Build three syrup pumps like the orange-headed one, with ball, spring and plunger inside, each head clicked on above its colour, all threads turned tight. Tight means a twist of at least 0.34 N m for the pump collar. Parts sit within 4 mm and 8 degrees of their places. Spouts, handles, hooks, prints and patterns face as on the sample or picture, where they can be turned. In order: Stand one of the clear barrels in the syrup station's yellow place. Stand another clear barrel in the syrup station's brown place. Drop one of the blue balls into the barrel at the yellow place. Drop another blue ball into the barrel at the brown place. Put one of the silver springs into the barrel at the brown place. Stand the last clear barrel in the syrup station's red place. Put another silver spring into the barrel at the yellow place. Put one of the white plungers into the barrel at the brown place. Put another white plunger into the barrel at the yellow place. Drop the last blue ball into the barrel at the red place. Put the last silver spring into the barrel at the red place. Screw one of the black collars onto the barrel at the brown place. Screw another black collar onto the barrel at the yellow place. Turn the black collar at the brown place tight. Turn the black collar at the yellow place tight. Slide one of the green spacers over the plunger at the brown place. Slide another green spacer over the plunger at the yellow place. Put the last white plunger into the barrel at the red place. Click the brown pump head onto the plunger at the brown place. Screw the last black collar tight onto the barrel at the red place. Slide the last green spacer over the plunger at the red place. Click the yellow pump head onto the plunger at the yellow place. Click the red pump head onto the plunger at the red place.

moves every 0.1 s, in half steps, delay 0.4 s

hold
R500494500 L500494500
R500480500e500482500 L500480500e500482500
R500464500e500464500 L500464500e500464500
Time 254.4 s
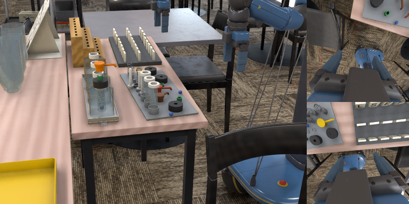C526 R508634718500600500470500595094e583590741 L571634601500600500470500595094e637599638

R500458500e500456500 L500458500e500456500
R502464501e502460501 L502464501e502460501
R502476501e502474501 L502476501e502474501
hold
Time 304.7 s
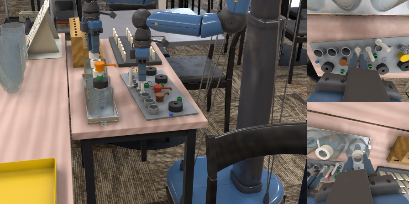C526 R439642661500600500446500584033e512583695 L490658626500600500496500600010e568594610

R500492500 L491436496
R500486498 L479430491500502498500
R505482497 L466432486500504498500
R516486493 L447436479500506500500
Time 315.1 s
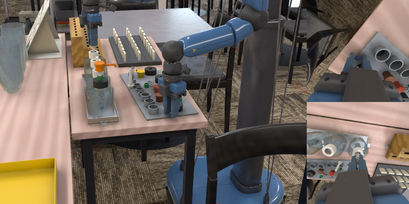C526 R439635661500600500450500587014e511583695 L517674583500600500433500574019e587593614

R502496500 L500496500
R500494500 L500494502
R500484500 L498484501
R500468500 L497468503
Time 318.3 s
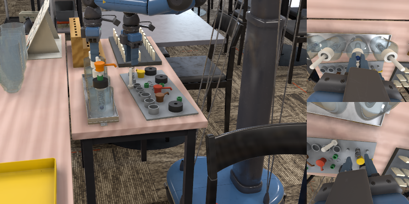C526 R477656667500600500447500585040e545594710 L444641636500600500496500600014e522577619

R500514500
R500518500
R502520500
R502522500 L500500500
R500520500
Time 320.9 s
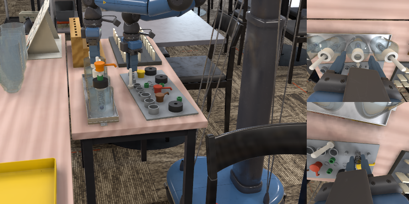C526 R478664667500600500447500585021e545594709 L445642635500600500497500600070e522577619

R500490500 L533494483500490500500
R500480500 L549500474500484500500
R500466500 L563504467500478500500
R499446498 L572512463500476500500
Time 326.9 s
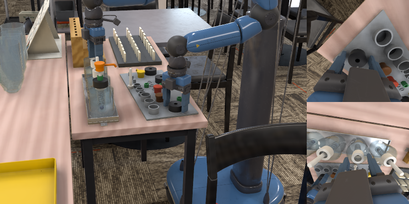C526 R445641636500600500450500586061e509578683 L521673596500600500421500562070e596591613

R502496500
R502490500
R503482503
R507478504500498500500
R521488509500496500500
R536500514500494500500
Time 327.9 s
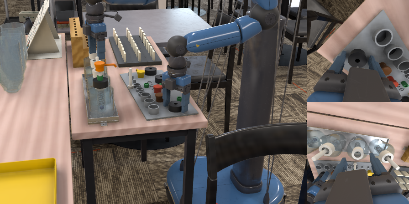C526 R447638637500600500449500586071e512580684 L521673596500600500421500562070e596591613

R592534536500484498500
R590534537500484498500
R590534537500484500500
R590534535500484500500
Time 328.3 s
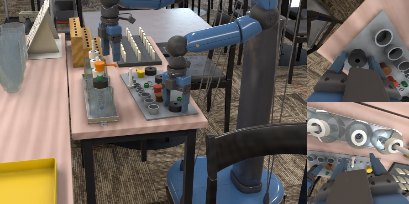C526 R462642642499600500441500581071e525587692 L521673596500600500421500562070e596591613

R590534535500484498500
R588532535500486498500
R579528533500488500500
R563524527500488500500
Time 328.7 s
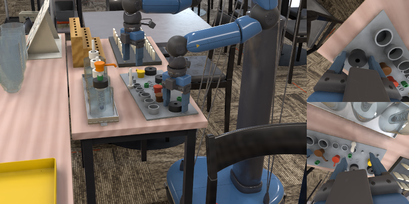C526 R482650651500600500432500573071e541593704 L521673596500600500421500562070e596591613

R545518519500492500500
R528510511500496498500
R514504503
R504502501498498500500
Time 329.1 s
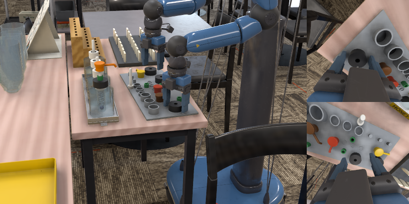C526 R501657658500600500424500565071e555594717 L521673596500600500421500562070e596591613

hold
R500500500500500500500
hold
R500506500
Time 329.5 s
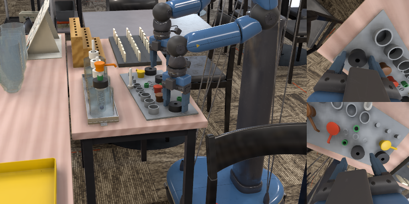C526 R508660661500600500421500562071e559593723 L521673596500600500421500562070e596591613

R500514500
R500520500
R500526500
R500532500
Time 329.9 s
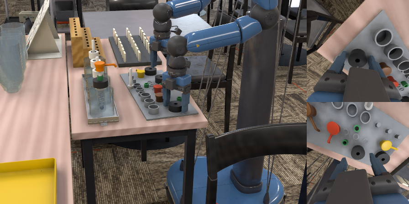C526 R509660661500600500421500561071e559593723 L521673596500600500421500562070e596591613

R500536500
R500534500
R500526500
R500518500
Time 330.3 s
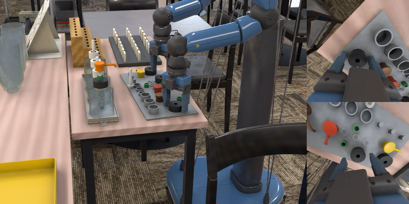C526 R508665661500600500421500561071e559594722 L521673596500600500421500562070e596591613

R500512500
hold
R500500500
hold
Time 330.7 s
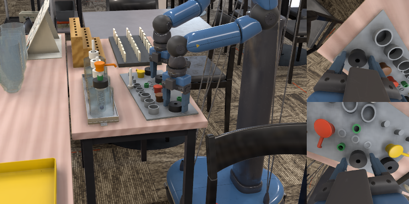C526 R508672661500600500421500561071e558594721 L521673596500600500421500562070e596591613

hold
R500500500500500500472 L500500500500498500472
hold
hold
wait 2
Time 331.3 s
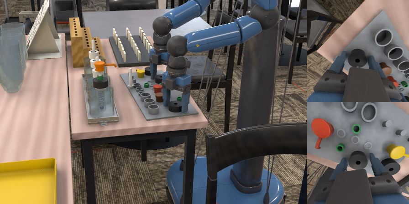C526 R508673661500600500421500561071e557594721 L521673596500600500421500561070e596591613

hold
R500498500 L500496500
R500494500 L500494500
R500484500 L500484500
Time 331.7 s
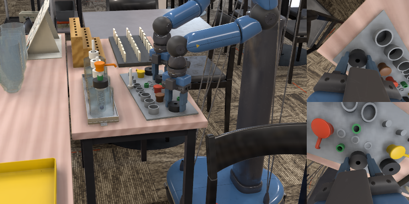C526 R508673661500600500421500561051e557594721 L521673596500600500421500561051e596591613

R498470500 L498470501
R496454501500496500500 L493454503500498500500
R489440502500492500500 L489440502500494500500
R477436501502488500500 L479438503500486500500
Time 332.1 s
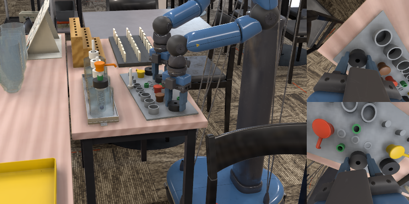C526 R508672661500600500421500561051e558594721 L521672596500600500421500561051e596591613

R465442500502480500500 L463444508500480498500
R453452499500474498500 L451452509500474498500
R443458499500470498500 L442458509502468500500
R441462498500466500500 L438462510502466500500
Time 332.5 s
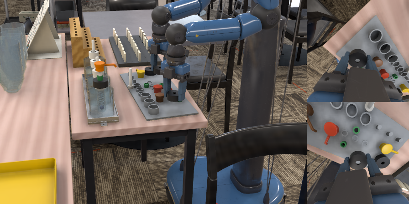C526 R506661661500600499418500558051e558594722 L519661597500600500419500558051e597591613

R441462498500464502500 L438464512500464500500
R440462500501464502500 L439464515500464500500
R440462500502466500500 L440464513500466500500
R438464500500466500500 L438464512500466500500
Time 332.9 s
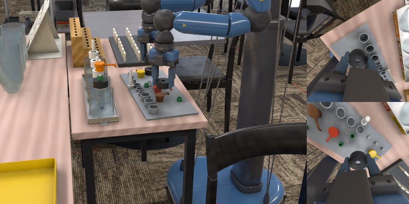C526 R496650661501600500408501539051e555594717 L508651599500600500408500539051e589593610

R438464500500464500500 L438464512502464500500
R438462500500464500500 L438464512502464500500
R440462500500466500500 L438464512500466500500
R440464500500466500500 L438464512500466500500
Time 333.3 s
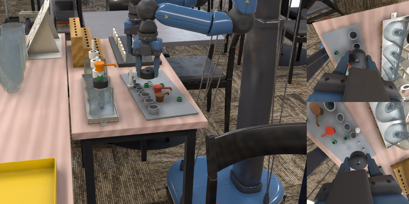C526 R482642661500600500401500513051e546594710 L494643602500600500401500513051e575594608

R441464498501464502500 L440464513500464502500
R441464498501464502500 L440464513500464502500
R438468500500464500500 L438466512500466500500
R438476500500464500500 L436472512500464500500
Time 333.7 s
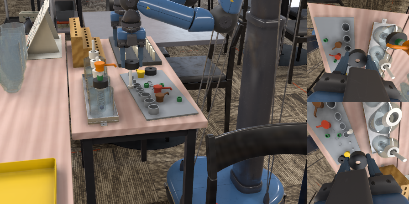C526 R468634661501600500401501486051e536592704 L480635604500600500401500485051e560593608

R436486500500464502500 L436482512500464500500
R440494500500466502500 L440490513500466500500
R449498500500470500500 L448498511500470502500
R459500499500476500500 L459500507501476502500
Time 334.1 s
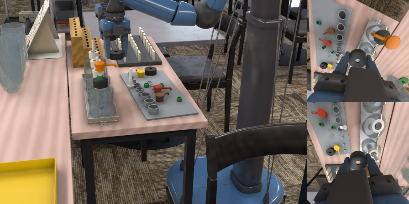C526 R455627661500600500409500459051e524589698 L466627607500600500409500459051e545589608

R473500500500484502500 L474500506502484500500
R487500501500492502500 L487500503500492500500
L496500501
R500498500
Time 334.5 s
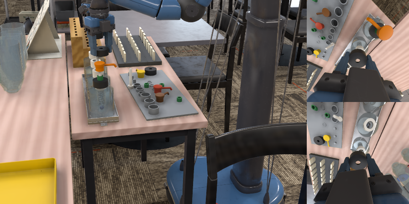C526 R442626661500600500422500437051e513584695 L453626609500600500422500437051e532584609

R500498500500500500500
hold
hold
R502506500 L502506500
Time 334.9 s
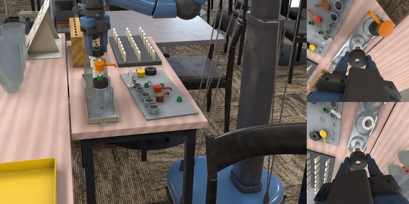C526 R439626661500600500426500433051e511582694 L450626610500600500426500433051e529582609

R502514500 L502514500
R502522500 L502522500
R500526500 L500526500
R502528500 L500528500
R500528500 L500528500
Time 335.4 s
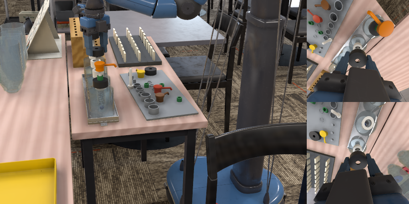C526 R439626661500600500426500433051e511582694 L450627610500600500426500433051e529582609

R500530500 L502528500
R500530500 L502530500
R502530500 L500532500
R502528500 L500530500
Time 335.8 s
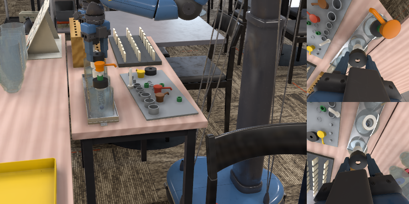C526 R439632661500600500426500433051e511583695 L450632610500600500426500433051e529582609

R500524500 L500524500
R500520500 L500518500
R500514500 L502514500
R500512500500502500500 L500512500500502502500
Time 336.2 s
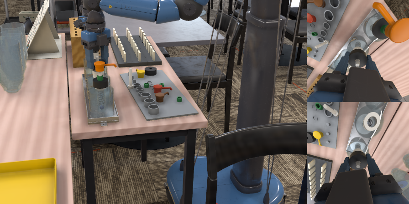C526 R439639661500600500426500433051e512583695 L450639610500600500426500433051e530583609

R500506500500518500500 L500508498500518500500
R500504500500540500500 L500504498500540500500
R500504500500568500500 L500504498500568500500
R500504500500592500500 L500504498500592500500
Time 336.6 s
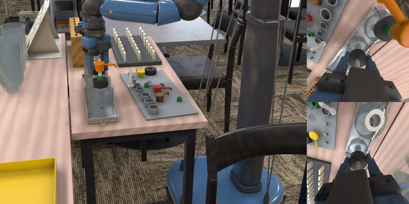C526 R439644661500600500426500433051e512583695 L450644610500600500426500433051e530583609

R500504500500602500500 L500504498500604500500
R500504500500604500500 L499504498500606500500
R500504500500604500500 L499504498500606500500
R500504500500604500500 L499504498500606500500
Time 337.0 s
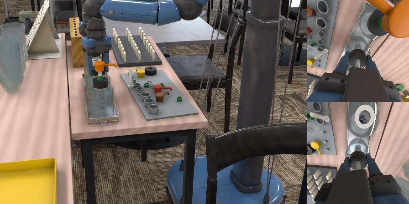C526 R439644661500600500409500458051e512583695 L450644610500600500409500458051e530583609

R500504500500604500500 L499504498500606500500
R500504500500604500500 L497504497500604500500
R500504500500604500500 L497504497500604500500
R500504498500604500500 L496504499500606502500
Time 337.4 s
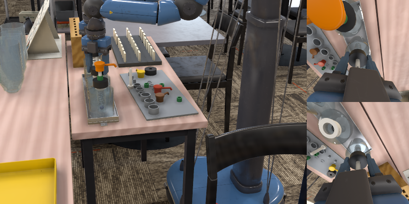C526 R439644661500600500406500535051e511583695 L450644610500600500407500536051e530583609

R500504498500604500500 L496504499500606500500
R500504498500604500500 L496504499500606500500
R500504498500604500500 L496504499500606502500
R500504498500604500500 L498504501500606500500
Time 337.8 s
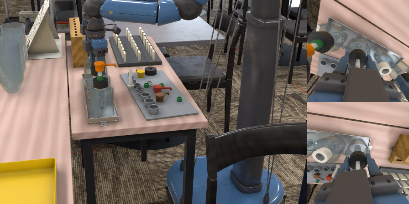C526 R439644661500600500459500591051e511583695 L450645610500600500460500592051e529582609

R500504498500604500500 L498504501500606500500
R500504498500604500500 L498504501500606500500
R500504498500604500500 L498504501500604500500
R500504498500604500500 L498504501500604500500
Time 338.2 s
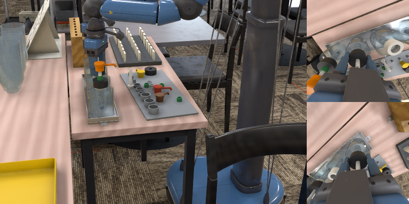C526 R439645661500600500536500593051e511583695 L450645610500600500539500592051e530582609

R500504498498604500500 L500504502500606500500
R500504498498604500500 L500504502500606500500
R500504498500604500500 L500504502500606500500
R500504498500602500500 L500504502500606500500
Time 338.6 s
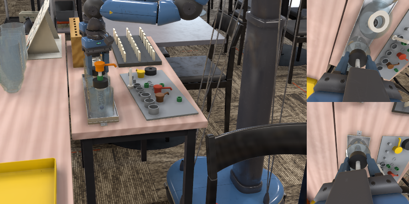C526 R439645661500600500592500540051e512583695 L450645610500600500593500537051e530583609

R500504498500590500500 L501504502500606500500
R500504498500572500500 L502504500500604500500
R500504498500540500500 L502504500500592500500
R500504498500514500500 L502504500500574500500
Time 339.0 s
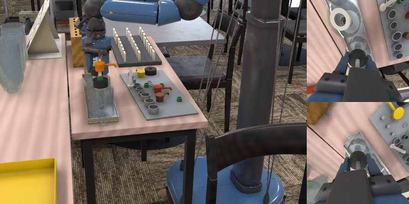C526 R439645661500600500593500462051e512583695 L450645610500600500591500459051e530583609

L502504500500542500500
L502504500500514500500
hold
hold
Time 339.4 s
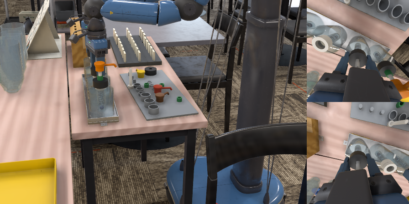C526 R439645661500600500561500421051e512583695 L450645610499600500538500407051e530583609

R500504498500500500511 L502504500500500498511
hold
hold
hold
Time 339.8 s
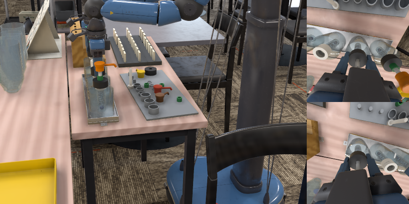C526 R439645661500600500560500420051e511583695 L450645610499600500520500402051e530583609

hold
hold
R500498500500490500500 L500498500500490500500
R500498500500472500500 L500500500500474500500
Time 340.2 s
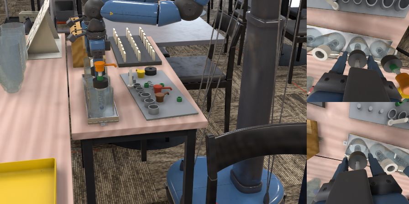C526 R439645661500600500560500420062e512583695 L450646610500600500520500402062e530583609

R500500500500448500500 L500500500500448500500
R500500500500420500500 L500500500500420500500
R500500500500404500500 L500498500500406500500
R500498500498400500500 L500498500500402500500
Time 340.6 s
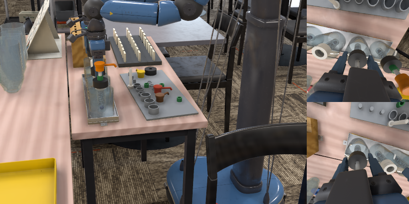C526 R439645661500600500565500424062e511583695 L450645610500600500526500403062e530583609

R502498500498400500500 L502500500500398500500
R501500502500400500500 L502500500500398500500
R500500500500400500500 L500498500500400500500
R500498500500400500500 L500498500500400500500
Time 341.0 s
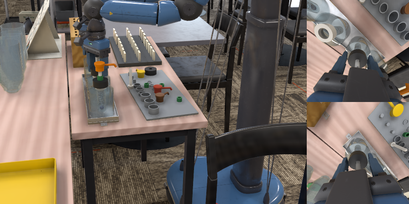C526 R439645661500600500597500476062e511583695 L450645610500600500577500436062e530583609

R500500500500398500500 L500500500500400500500
R500500500500398500500 L500500500500400500500
R500498500500400500500 L500498500500398500500
R502498500500400500500 L500498500500398500500
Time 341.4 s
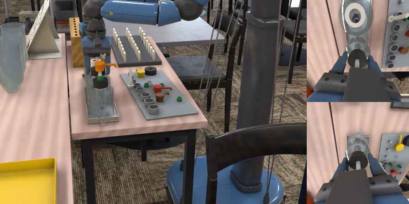C526 R439645661500600500586500551062e511583695 L450645610500600500600500508062e530583609

R502500500500400500500 L500500500500400500500
R500500500500400500500 L500500500500400500500
R500500500500400500500 L500498500500400500500
R500498500500398500500 L500498500500400500500
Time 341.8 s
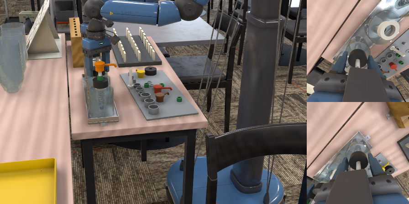C526 R439645661500600500525500597062e511583695 L450645610500600500565500576062e530583609

R500498500500398500500 L500498500500400500500
R500500500500400500500 L500500500500398500500
R502500500500400500500 L500500500502398500500
R502498500500400500500 L502500500502400500500
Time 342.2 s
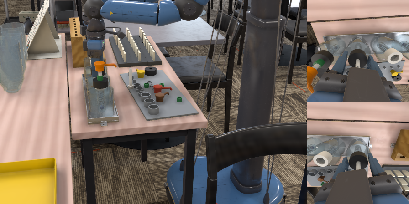C526 R439645661500600500451500587062e511583695 L450645610500600500493500600062e530583609

R500498500500400500500 L502498500500400500500
R500500500500400500500 L500498500500400500500
R500500500500398500500 L500498500500400500500
R500500500500398500500 L500500500500398500500
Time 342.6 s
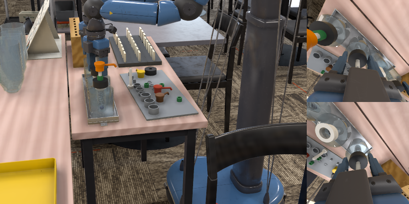C526 R439645661500600500404500527062e511583695 L450645610500600500425500566062e530583609

R500498500500400500500 L500500500500400500500
R502498500500400500500 L500500500500400500500
R502498500500400500500 L500498500500400500500
R500500500500400500500 L500498500500400500500
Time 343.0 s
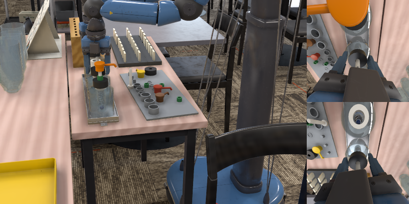C526 R439645661500600500412500452062e511583695 L450645610500600500400500495062e530583609

R500500500500406500500 L500498500500406500500
R500500500500420500500 L500500500500420500500
R500500500500444500500 L500500500500444500500
R500498500500476500500 L502500500500476500500
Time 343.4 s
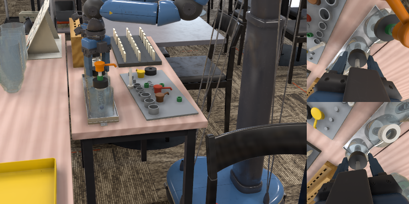C526 R439645661500600500471500404062e512583695 L450645610500600500432500427062e530583609

L502498500
L502498500500500500500
R502500500498500500500 L500500500
hold
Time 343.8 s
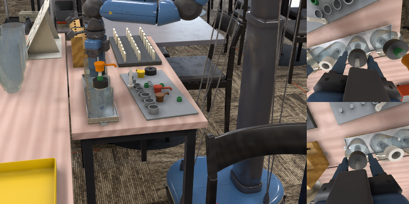C526 R439645661500600500522500402062e511583695 L450645610500600500477500403062e530583609

hold
hold
hold
L502498500
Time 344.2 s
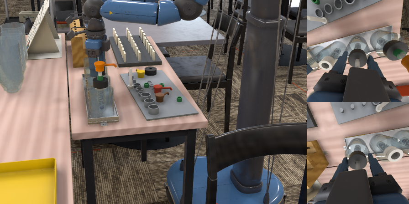C526 R439645661500600500523500403062e512583695 L450645610500600500478500402062e530583609

hold
hold
hold
R500500500500500500481 L500500500500500500481
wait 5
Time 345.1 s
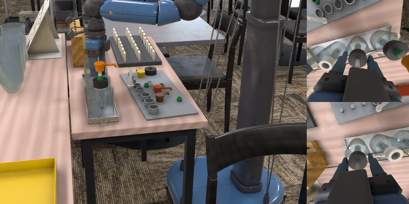C526 R439645661500600500523500403062e512583695 L450645610500600500478500402062e530583609

R500498498500510500500 L502498500500510500500
R500498498500526500500 L502498500500526500500
R500498498500552500500 L502500500500552500500
R500498498500580500500 L502500500500580500500
